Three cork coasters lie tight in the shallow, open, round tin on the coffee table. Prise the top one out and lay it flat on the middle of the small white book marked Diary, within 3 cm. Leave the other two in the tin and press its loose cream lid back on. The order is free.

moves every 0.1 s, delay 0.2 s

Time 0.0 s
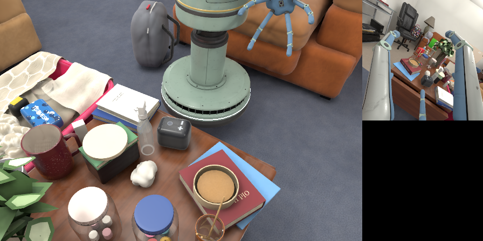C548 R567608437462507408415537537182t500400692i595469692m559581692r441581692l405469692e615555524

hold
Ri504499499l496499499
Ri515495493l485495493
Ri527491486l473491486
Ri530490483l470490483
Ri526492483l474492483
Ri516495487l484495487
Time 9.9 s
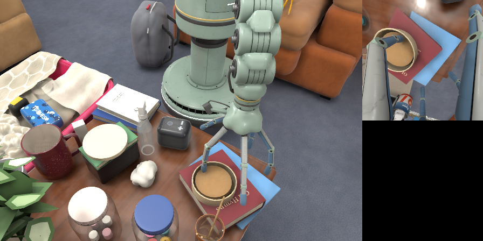C548 R537665361497599484596507527160t500413691i638455665m551570691r449570692l362455665e540551411

R506501508
R509501505502500500500
R510500503
R510500502501500499500t500505501
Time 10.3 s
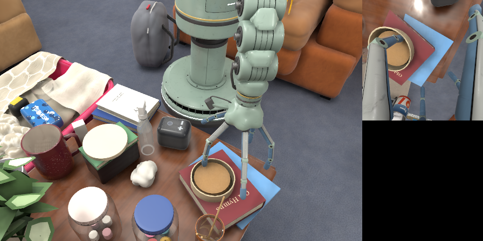C548 R539665365496599487596507527161t500412691i638455665m551570691r449570692l362455665e542550411

R509500502501500499500
hold
R503501499
Rt500505500
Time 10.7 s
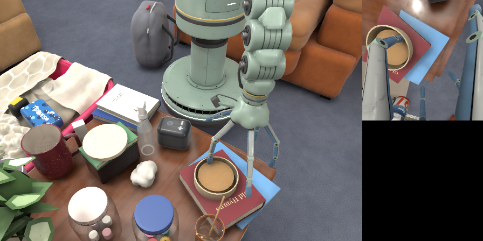C548 R542665366495599489596508527160t500413692i638455665m551570691r449570692l362455665e545549411

hold
hold
Rt500504501
R502500499
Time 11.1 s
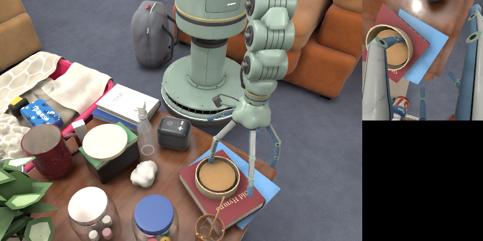C548 R543666366495599489596508527160t500414691i638455665m551570691r449570692l362455665e545550411

R503498498
R506497497t500503501
R510497497
R512499500t500498500
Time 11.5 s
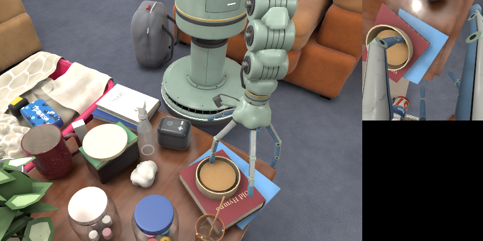C548 R543665366495599489596507527158t500417692i638455665m551570691r449570692l362455665e546549411

R512500503t500497500
R510500505t500497499
R507499507
R504499509
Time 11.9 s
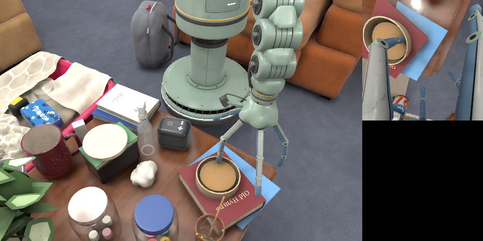C548 R548665367496599489596507527159t500415692i638455665m551570691r449570692l362455665e549549412

R503500512
R503502514
R504500512
R503500511
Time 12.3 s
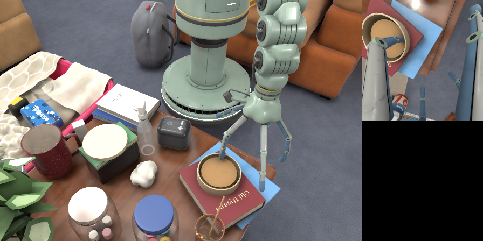C548 R550665371496599489596507527160t500414691i638455665m551570691r449570692l362455665e550545413

R503500512
R502499507
R500498499500500501500
R496499491500501502500
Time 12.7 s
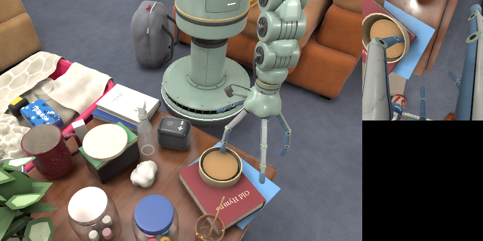C548 R552664376496599489596507527160t500414691i638455665m551570691r449570692l362455665e551543414

R492500485500501503500
R488501482499500504500e502512498
R487501483499500504500e501513498
R488502483498500503500e500513499
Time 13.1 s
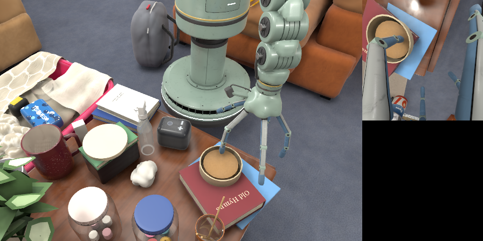C548 R549664371493599489596510526160t500414691i638455665m551570691r449570692l362455665e552546413

R489504488499500503500e499512499
R493502489e500509500
R495503494e498506500
R498504498
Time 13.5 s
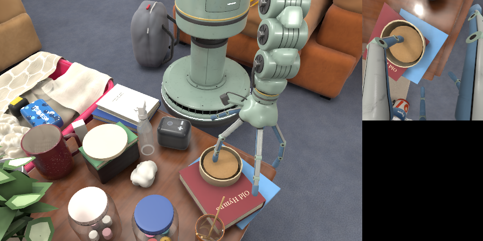C548 R544665365489599487595514526160t500414691i638455665m551570691r449570692l362455665e551551412

R498505500
R500504500
R500502500
hold
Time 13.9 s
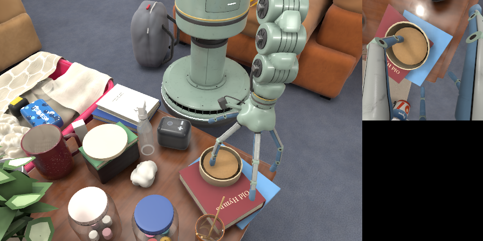C548 R543667364488598487595515526160t500414691i638455665m551570691r449570692l362455665e551554412

hold
R500501500
R501502499t500500501
R502501499
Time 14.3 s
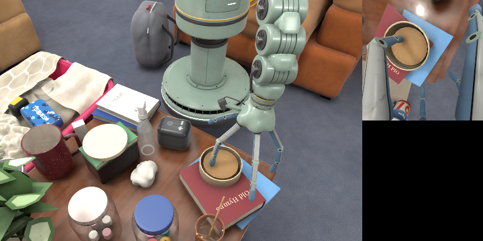C548 R543667364488598487595515526160t500414691i638455665m551570691r449570692l362455665e551554412

R503501499
R503501499500500500500
R504501499t500502500
R504501500t500503500
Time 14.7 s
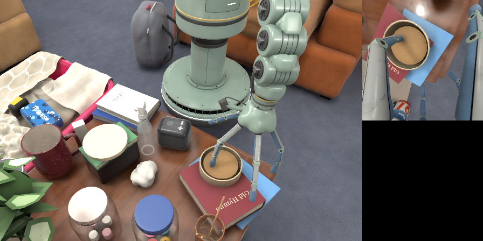C548 R543667363488598487595515526161t500412692i638455665m551570691r449570692l362455665e552555412

R503500501
R503500501
Rt500503501
hold
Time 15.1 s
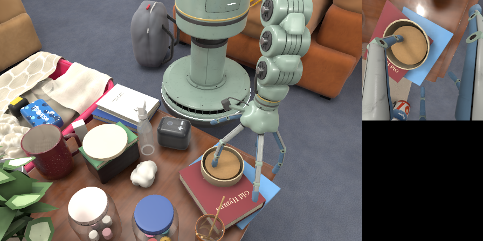C548 R545667363487598487595516526160t500413691i638455665m551570691r449570692l362455665e553555412

hold
hold
R500500499t500503500
R501500499
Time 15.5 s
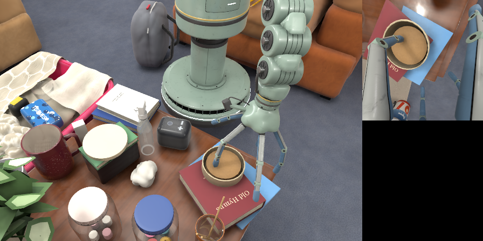C548 R545667364487598487595516526160t500413692i638455665m551570691r449570692l362455665e553555412

R502500498
R503500498
hold
R503500499
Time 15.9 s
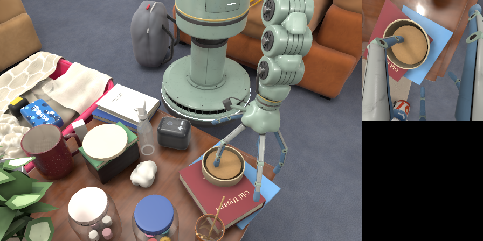C548 R546667363487598487595516526159t500415691i638455665m551570691r449570692l362455665e553555412

R503500499
R503500500t500501501
R502500500
hold
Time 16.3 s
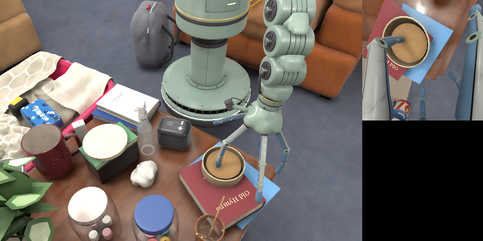C548 R547667363488598487595515526159t500415691i638455665m551570691r449570692l362455665e554555412

hold
hold
R498498504
R496496508
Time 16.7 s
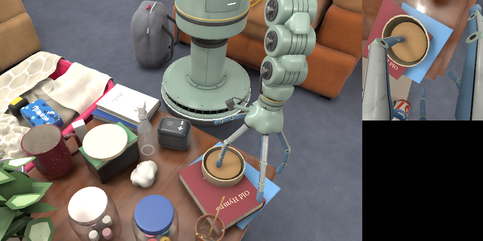C548 R547667363488598487595515526160t500414692i638455665m551570691r449570692l362455665e554555413

R494497512
R493500514t500499499
R495502511
R497502505
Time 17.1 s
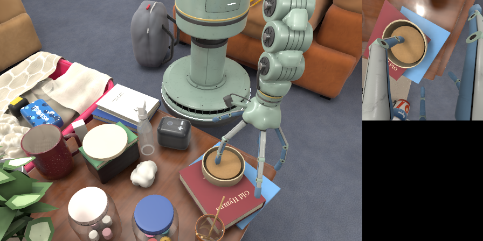C548 R545666367488598487595515526159t500415692i638455665m551570691r449570692l362455665e553550413

R498505503t500499500
R499505502
R500503500
hold
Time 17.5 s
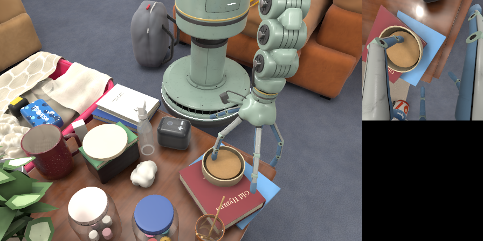C548 R544667369488598487595515526160t500413691i638455665m551570691r449570692l362455665e553550413

hold
Rt500502501
Rl507502506
Rl518506514
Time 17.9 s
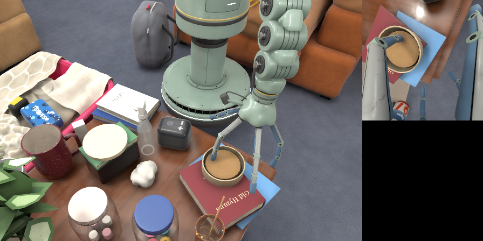C548 R544668369487598487595516526161t500412691i638455665m551570691r449570692l362455665e553551413

Rl519506514
Rl520506513
Rl520507512
Rl520506510
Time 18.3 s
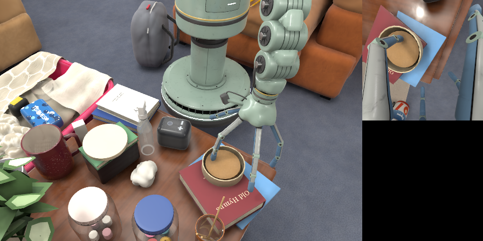C548 R544668369487598487595516526161t500412691i638455665m551570691r449570692l380461679e553551413

Rl515505506
Rl509503503
Rl508503502
Rl508503502
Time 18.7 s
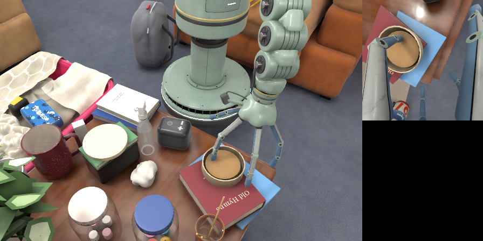C548 R544668369487598487595516526161t500412691i638455665m551570691r449570692l403469691e553551413

Rl508502501
Rl507502501
Rl507502500
Rl507502500
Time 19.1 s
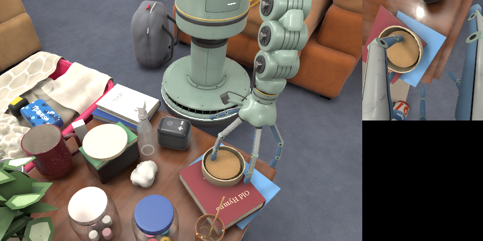C548 R544668369487598487595516526161t500412691i638455665m551570691r449570692l413472693e553551413

R500501501l507502500
R500500501l508503500
R501500500l508503500
R502500499l507502499
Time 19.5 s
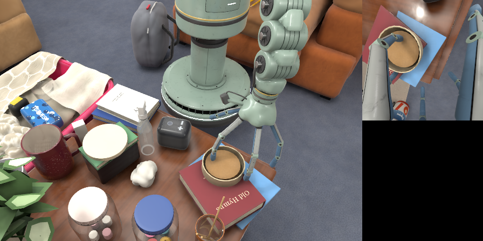C548 R544667369487598487595516526161t500412691i638455665m551570691r449570692l422475693e553550413

R503500499l507502499
R503500499l507502499
R504500500
R504500500t500502500
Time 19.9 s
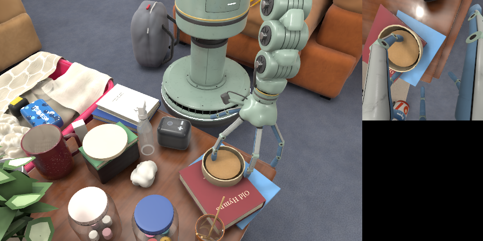C548 R545667369487598487595516526161t500412692i638455665m551570691r449570692l432478692e553550413

R503500499
R502500499
R502500499
hold
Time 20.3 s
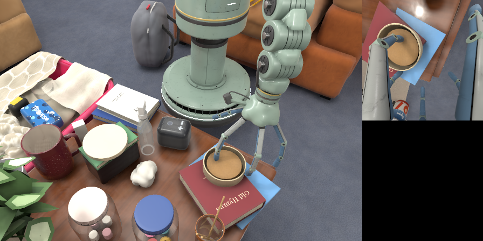C548 R546667368487598487595516526160t500413691i638455665m551570691r449570692l436479692e554550413

hold
hold
R498499499
R496498498
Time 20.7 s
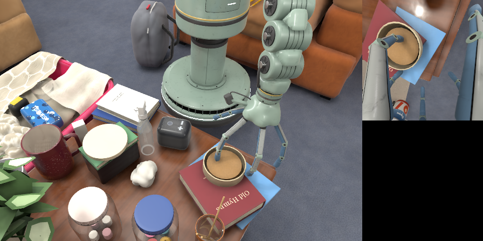C548 R547667368488598487595515526160t500413691i638455665m551570691r449570692l436479692e554551413

R495499497
R495500497
R497501498
R499502499
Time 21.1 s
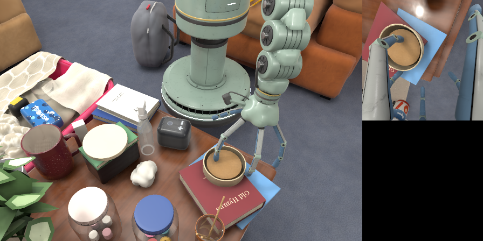C548 R545667367488598487595515526160t500414692i638455665m551570691r449570692l436479692e553551413

R501503500
R501503501
R501503501
hold
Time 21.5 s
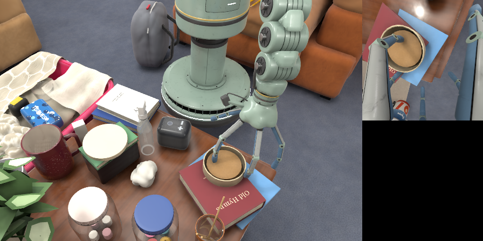C548 R545667367487598487595516526160t500413691i638455665m551570691r449570692l436479692e553551413

hold
Rt500505500l511504500
hold
hold
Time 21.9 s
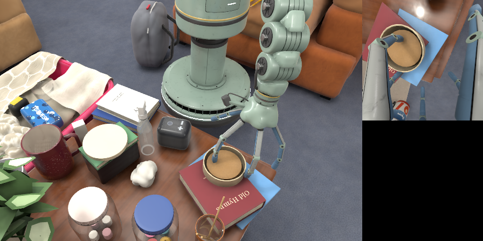C548 R545667367487598487595516526161t500413691i638455665m551570691r449570692l436479692e553552413

Rl506502499
Rl508503499
Rl509503499
Rt500504500l508503499
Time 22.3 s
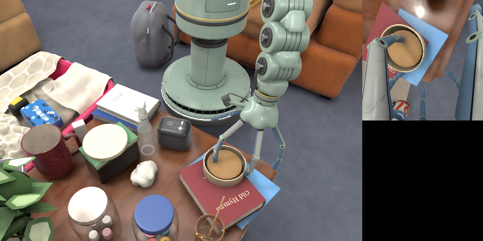C548 R545667367487598487595516526159t500415691i638455665m551570691r449570692l446482691e553552413

Rl505502500
Rl501500501
Rl495498501
Rt500504500l491497501
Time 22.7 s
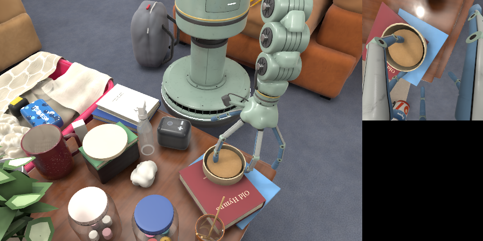C548 R545668367487598487595516526159t500416690i638455665m551570691r449570692l452484691e553552413

Rl488496500
Rt500511501l496499500
Rt500513502l503501500
hold
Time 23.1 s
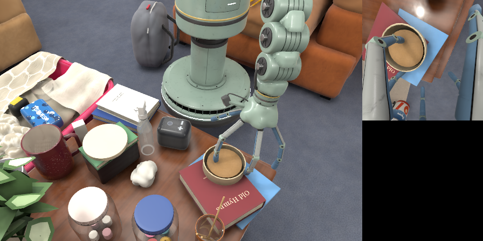C548 R545668367487598487595516526158t500417690i638455665m551570691r449570692l442481692e553552413

Rl504501500
Rt500508501l506502499
Rt500508501l508503498
Rl509503498
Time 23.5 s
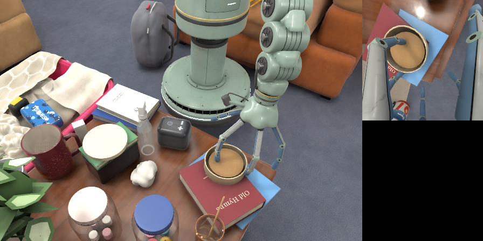C548 R545667367487598487595517526154t500422691i638455665m551570691r449570692l445482692e554551413

Rl509503498
Rl507502500
Rl503501501
Rl499500502
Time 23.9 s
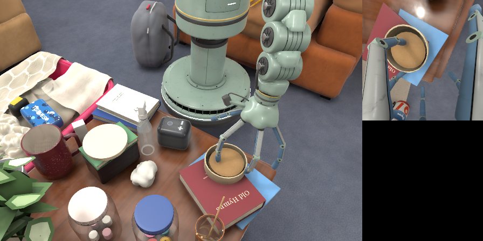C548 R545667367486598487595517526154t500423691i638455665m551570691r449570692l451484690e554552413

Rl495498502
Rl492498502
Rl492497501
R500501501l495498499
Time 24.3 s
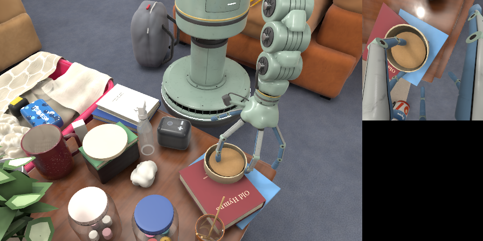C548 R545667367486598486595517526154t500423691i638455665m551570691r449570692l448483693e554551413

R500498501l502501499
R501496501l505501499
R500495501t500505500l507502499
R500496500t500503500
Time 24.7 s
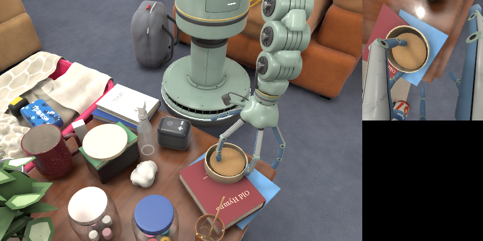C548 R545666367487598487595516526150t500428691i638455665m551570691r449570692l443481692e553550413

Rl502501499
Rl499500500
hold
R500499500t500482500l461487500
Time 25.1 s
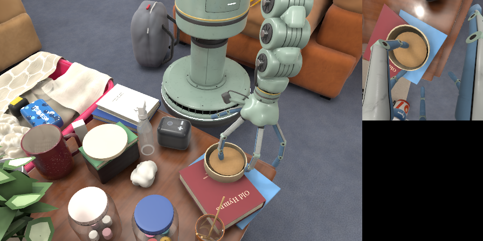C548 R545665367488598487595515526148t500432692i638455665m551570691r449570692l448483691e553549413

R499495499500500499500l425476483
R498491497l434478481
R495492494502500497500l465489483
R495495492503500496500l485495488
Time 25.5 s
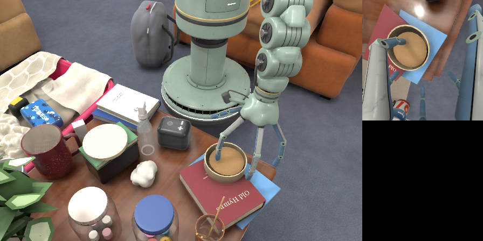C548 R545664367489598487596515526159t500415692i638455665m551570691r449570692l390464685e552547412

R496497493l489496490
R499499498500499499500
hold
R500500500
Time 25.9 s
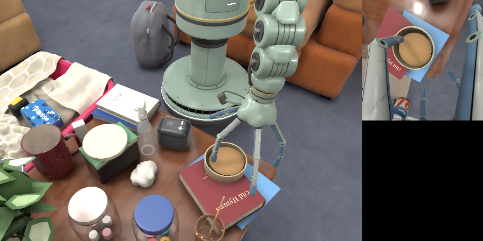C548 R544662365492599489596510526160t500414692i638455665m551570691r449570692l364456667e548548411

hold
R498503501
R496507500
R495508500
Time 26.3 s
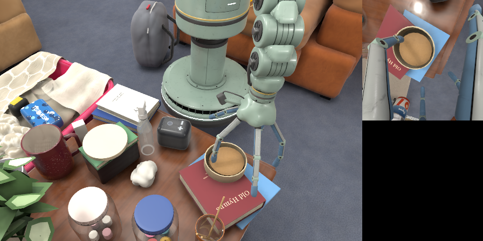C548 R544662364492599489596510527160t500414692i638455665m551570691r449570692l362455665e548548411

R495506499
R494504498
R493502498
R495503499500500499500
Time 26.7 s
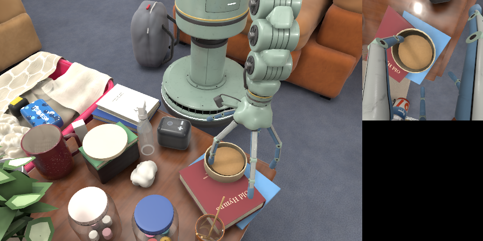C548 R541665364493599489596510527160t500414692i638455665m551570691r449570692l362455665e546551411

R498505499500500498500
R500507500501500497500
R500506501502500495500
R499506501502500494500
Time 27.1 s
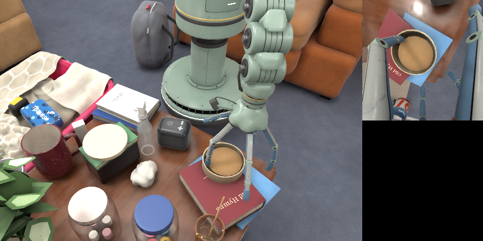C548 R540666364494599489596508527160t500414691i638455665m551570691r449570692l362455665e543553411

R499508502502499492500
R499509502503499491500
R499509502504499490500t500506502
Rt500508502
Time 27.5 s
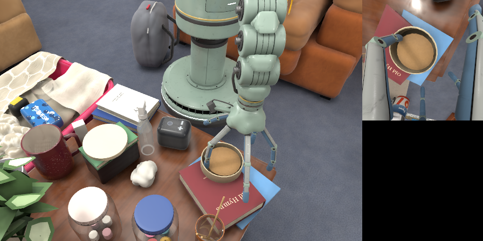C548 R540667364500600490596503528164t500408690i638455665m551570691r449570692l362455665e539554410

Rt500510503
Rt500512503
Rt500513504
Rt500514504
